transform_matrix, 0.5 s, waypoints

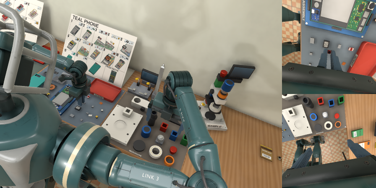R 309 -368 1052, 0 0 -100, 0 -100 0, 110. L 404 59 835, 0 0 -100, 100 -1 0, 12. Base. Camera -194 -404 1675, 68 19 -71, 40 -91 14
right matrix: 1.000 0.001 0.000 0.309 0.001 -1.000 0.001 -0.368 0.000 -0.001 -1.000 1.052; gripper: 0.110
left matrix: 0.009 1.000 0.001 0.404 1.000 -0.009 -0.003 0.059 -0.003 0.001 -1.000 0.835; gripper: 0.012
base: 0.000 0.000 0.000

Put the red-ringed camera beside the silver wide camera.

left matrix: 0.003 1.000 0.002 0.463 1.000 -0.003 -0.002 0.151 -0.002 0.002 -1.000 0.835; gripper: 0.008
